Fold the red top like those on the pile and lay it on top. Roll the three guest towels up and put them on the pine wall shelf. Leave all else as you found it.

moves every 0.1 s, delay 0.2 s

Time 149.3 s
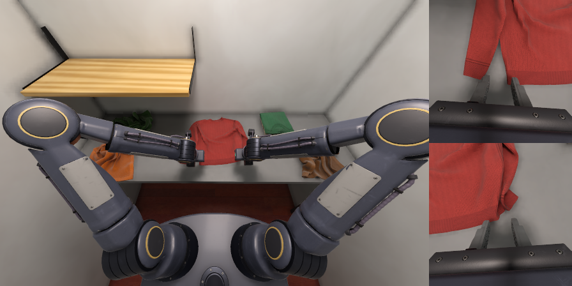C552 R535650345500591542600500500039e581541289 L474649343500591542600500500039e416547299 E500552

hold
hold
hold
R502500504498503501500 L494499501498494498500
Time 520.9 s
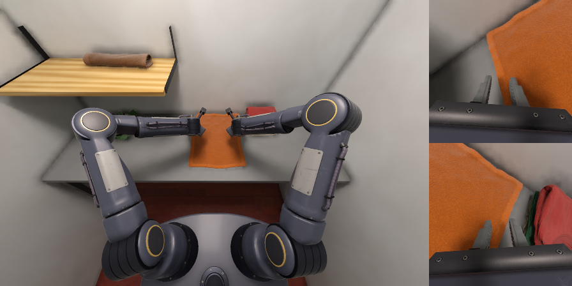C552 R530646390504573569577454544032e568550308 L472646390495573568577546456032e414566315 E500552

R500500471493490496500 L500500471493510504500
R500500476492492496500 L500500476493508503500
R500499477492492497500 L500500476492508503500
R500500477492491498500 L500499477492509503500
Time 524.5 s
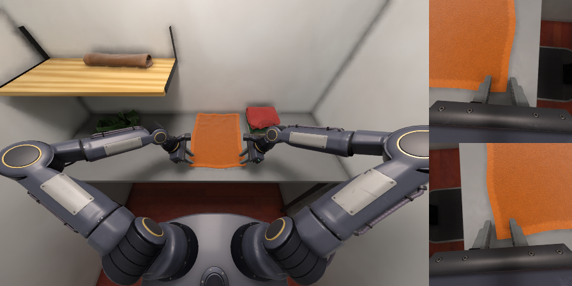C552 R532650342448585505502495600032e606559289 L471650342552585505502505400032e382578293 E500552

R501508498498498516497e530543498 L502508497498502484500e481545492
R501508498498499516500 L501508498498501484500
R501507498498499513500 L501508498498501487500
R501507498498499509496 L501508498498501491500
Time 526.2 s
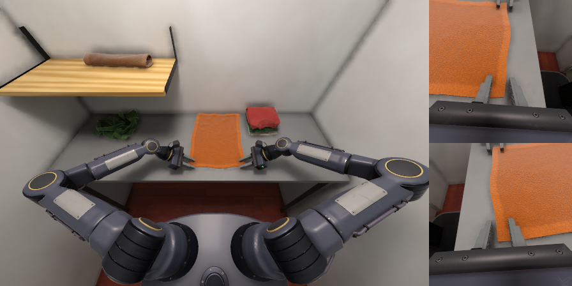C552 R532660342425566501500499600028e622586289 L472660341575567500499501400029e373606289 E500552

hold
hold
hold
hold
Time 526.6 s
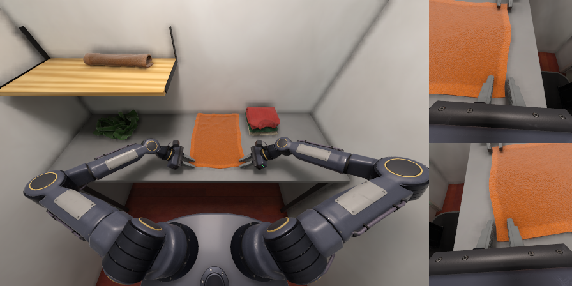C552 R532660342425567501500499600023e622586289 L472660342575566500500501400024e373606289 E500552

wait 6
L500503498499500501497
L500503498499500501509
L500503498499500501490
hold
hold
R500503498499500500494
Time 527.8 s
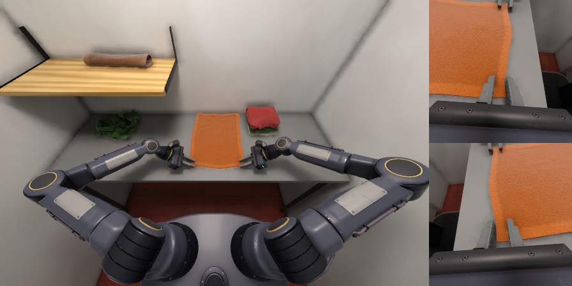C552 R532660342425567501500499600023e622586289 L472660342575566500500500400015e373606289 E500552

R500503499 L500503499499500501504
R500503500499500499490 L500503499499500501497
R500503501 L500503500
R500503502500500499490 L500503501500501501493
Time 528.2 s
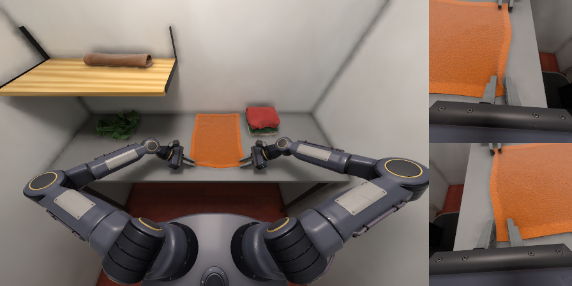C552 R532660342425567501500499600017e622586289 L472660342575566500500500400015e373606289 E500552

R500503501499499500493 L500503503500500501491
R500503502499500499493 L500503502500500501493
L500503499499500501495
R500503499500500499500
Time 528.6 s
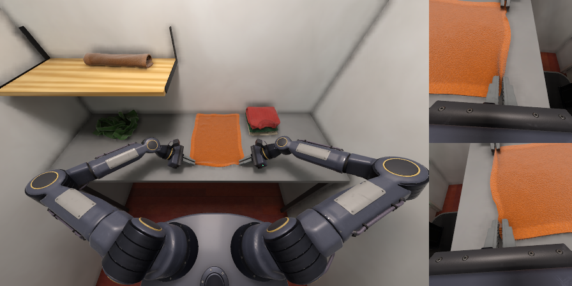C552 R532660343425566500500500600005e621587290 L472660343575566500500500400008e373606290 E500552

R500503499
hold
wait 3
R500495499496503504500 L499495499496497496500
R501488499492506508500 L499488499492494492500
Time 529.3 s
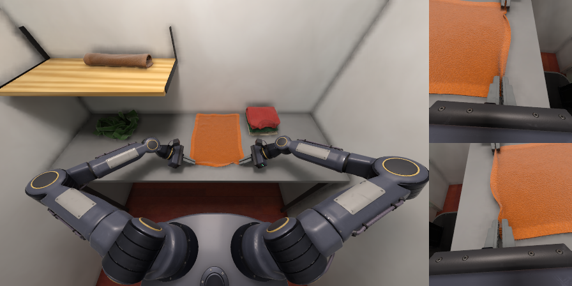C552 R532660343425566500500500600005e621586290 L472660343575566500500500400004e373606290 E500552

R501483498489509511500 L499483499489492489500
R501482498487510511500 L499482499487491489500
R501485498485510510500 L499485499485490490500
R501489499484510508500 L499489499483489492500
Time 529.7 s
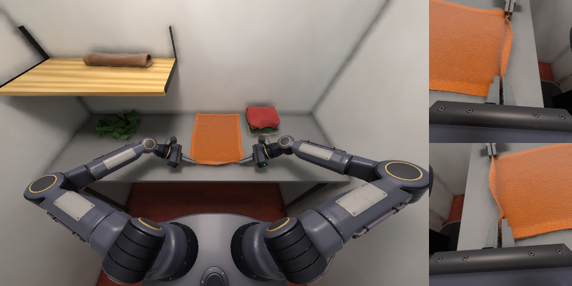C552 R532654343417556500510515598004e624589286 L472655343583556499509485401004e371609286 E500552

R501493499482511506500 L500492499482489494500e498501496
R500495499480511504500 L500494499480489495500e499499499
R500496499477512504500 L500496500478488496500e499497500
R500496499475513504500 L499497500475487496500
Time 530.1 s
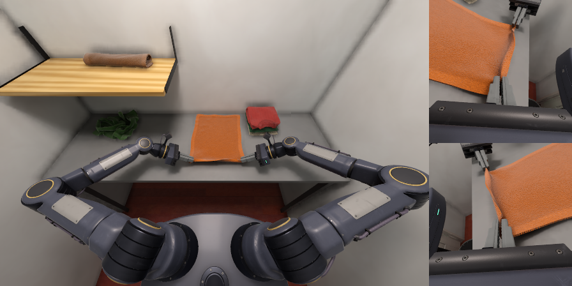C552 R533651343412548500522540589004e624589284 L472651343588548499521460411003e370610284 E500552

R500496499473514504495 L500497499473486497500
R500497500472514503500 L500497499471486497500
R500497500470515503500 L500496499469485497500
R500497499467515503500 L500497500467484497500
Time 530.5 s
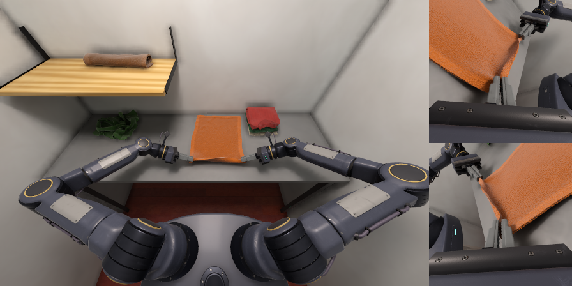C552 R533650343410543500534570562004e623586286 L472650343590544499534430438003e371606284 E500552

R500497498465516503500 L500497499465484497500
R500497499463516503500 L500498499463484497500
R500498499460517503500 L500498499460483497500e504483504
R500498500458518502500 L500498500458482498500
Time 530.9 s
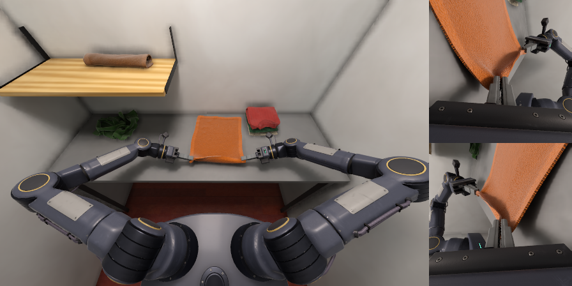C552 R533649343408540500539591513003e620581288 L472649343592539500539409487003e372599285 E500552

R500498500456518502500 L500498500456482498500
R500498499454518502500 L500498500455482499500e508481508
R500499499452519502500e488488509 L500499499452481499500
R500499500451519501500 L500499499451481499500
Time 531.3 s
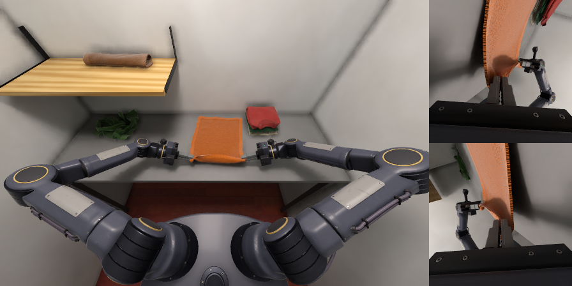C552 R533648343407537500531580448003e615574291 L472648343593537500532421552003e375591288 E500552

R500499500447520501500 L500499499447480499500
R500499500450519500500 L500499500451481500500
R500499499467513500500 L500499499467487500500
R500499499
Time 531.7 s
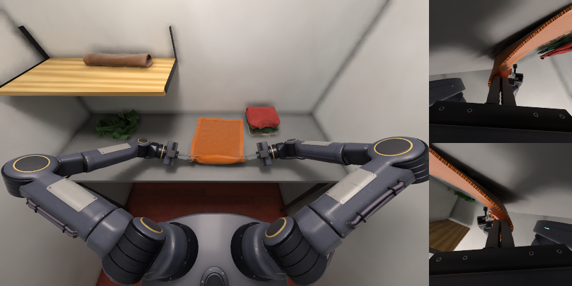C552 R533648343407536500510524403003e609569295 L472648343593536500510476597003e380581292 E500552

R500500499498501500500 L500499499498499500500
hold
hold
L500500499
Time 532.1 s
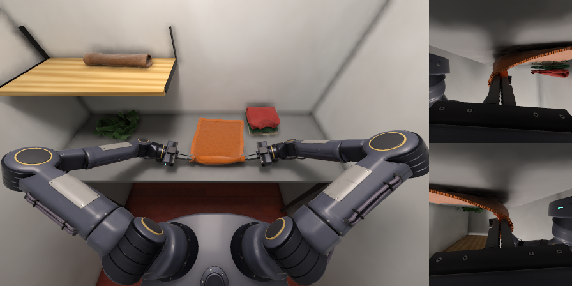C552 R533648343407536500505513401003e608568296 L472648343593536500505487599003e381579292 E500552

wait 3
R500499499484506500500 L500499499481493499500
R500499500468513500500 L501499498463486498500
R500499501460515500500e490493507 L501498499456484498500e511488508
R500499501460515500500 L502498498456484499500
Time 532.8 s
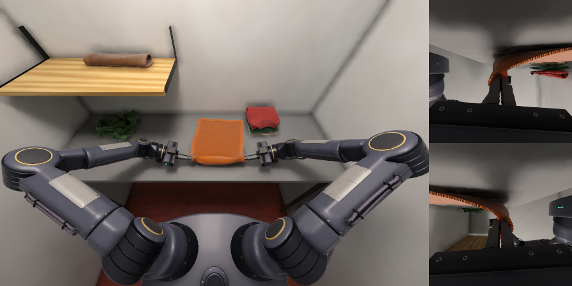C552 R533648343407536500497492400003e606566297 L472648343594535500496512599003e383577293 E500552

R499500501462515500500 L501499499457484499500
R499500500463514500500 L501499498458485499500
R500500500463514500500 L501499499459486499500
R500499501463514500500 L501499499459486500500e511491507
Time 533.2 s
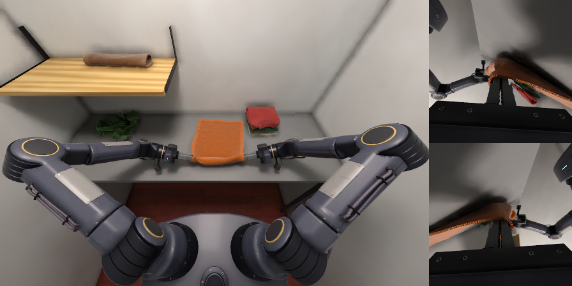C552 R532648344407536500480447417003e602564300 L472648343594533500479560577003e388572297 E500552

R500499501465514500500 L501499499461486500500
R499499501466514500500 L501499498462487500500
R500499501466513500500 L501499498462487500500
R500499501466513500500 L501500499464487500500
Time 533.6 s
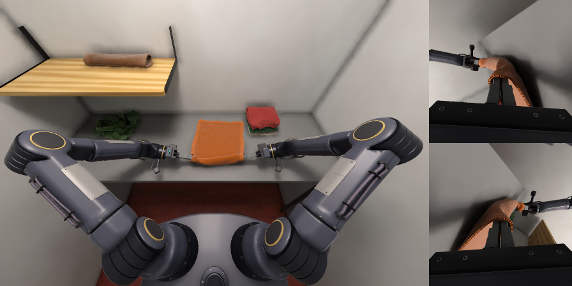C552 R533648345407536500466413465003e598562302 L473648343595533500468593520003e392568299 E500552

R500501501466515499500 L501501499465485501500
R500502502466518498500 L501502499464483502500
R500503501469518497500 L501503499467482503500
R500503501474518496500 L500504499472481504500e507489496
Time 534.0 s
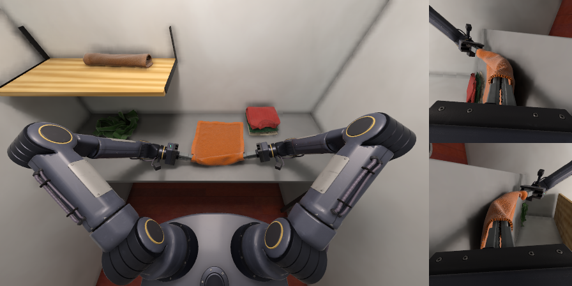C552 R532649346407537503464408517003e593560304 L473648343594534503469589466003e397564301 E500552

R500504500480516495500 L500505498478482505500
R500505499486513495500 L500506498483484505500
R500507499489512495500 L500508499486486505500
R500509499491511495500 L500509499487486505500
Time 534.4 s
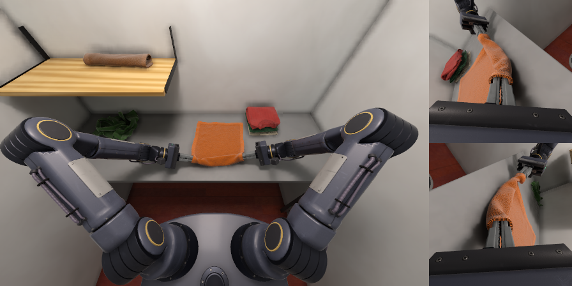C552 R532650346411545511466421551003e590555302 L473650343590542513477570432003e400559299 E500552

R500510499492511494500 L499510498489486506500
R500510498493510494500e498496497 L500510497491487506500
R500511498494509493500 L500511497492488507500
R501512498496508493500 L500511497494489508500
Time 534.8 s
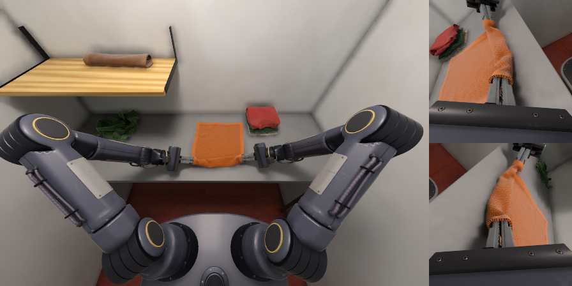C552 R532655346417553518469430564003e588553301 L473655342582552523487557419003e402556297 E500552

R500507498498505496500 L499507498497493505500
hold
hold
L500500499
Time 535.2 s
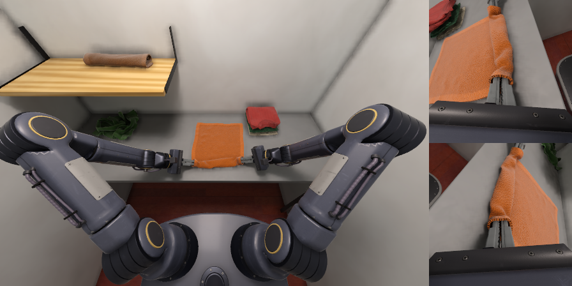C552 R532658346422559522470434569003e588552301 L473658342576559528492551414003e402555297 E500552

hold
hold
L500499499
R500499500500500500510 L500498499500500500510
hold
